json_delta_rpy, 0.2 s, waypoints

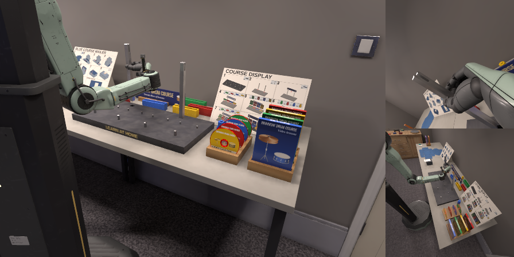R 639 -137 243, 48 87 0, 87 -48 -2, 14, tips 20 42 148, 30 74 150, 8 76 148, -14 51 67. Base. Camera -652 -425 485, 91 -4 -41, -2 -100 4

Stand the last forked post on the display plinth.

{"arm": {"position": {"x": 1.6, "y": -4.2, "z": -18.9}, "grip": 0.00, "thumb": {"thumb_x": 3.8, "thumb_y": 28.7, "thumb_z": -12.0}, "index": {"index_x": -1.2, "index_y": -17.4, "index_z": -5.9}, "middle": {"middle_x": -0.5, "middle_y": -11.1, "middle_z": -5.0}, "ring": {"ring_x": 0.0, "ring_y": 0.0, "ring_z": -0.1}}, "base": {"forward": -0.1, "left": 0.0, "turn_left": 0.0}}
